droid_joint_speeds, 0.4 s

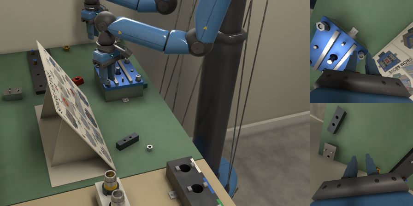R joints 41 -11 114 0 -103 19, 294 -400 952, 0 0 -100, 87 50 0, 27. L joints -39 5 97 0 -102 -29, 381 -26 953, 0 0 -100, 92 38 0, 27. Torso joints 841. Base. Camera 829 1117 1711, -41 -71 -58, -88 47 4

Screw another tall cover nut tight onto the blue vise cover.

[0.00, 0.00, 0.00, 0.00, 0.00, 0.00, 0.71, 0.00, 0.00, 0.00, -0.01, -0.01, 2.20, 0.71, 0.000, 0.000, 0.000, 0.000]
